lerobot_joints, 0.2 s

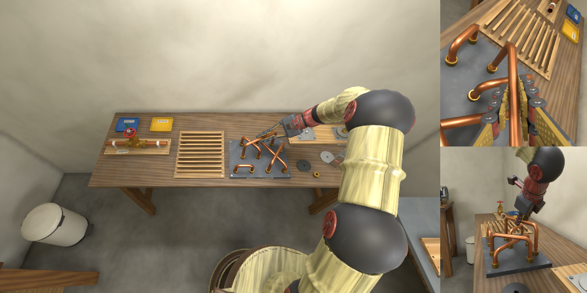R joints 3 36 26 78 51 68 1, 637 166 996, -16 73 -66, 65 59 49, 13. Torso joints 296. Camera 48 211 1775, 52 15 -84, 27 -96 0
{"j1.pos": 3.4, "j2.pos": 36.3, "j3.pos": 26.0, "j4.pos": 77.9, "j5.pos": 51.3, "j6.pos": 67.7, "j7.pos": 0.5, "grip.pos": 10, "t1.pos": 296.4}

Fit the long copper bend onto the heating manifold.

{"j1.pos": 3.4, "j2.pos": 37.0, "j3.pos": 26.3, "j4.pos": 77.5, "j5.pos": 51.5, "j6.pos": 67.4, "j7.pos": 0.0, "grip.pos": 0, "t1.pos": 296.4}
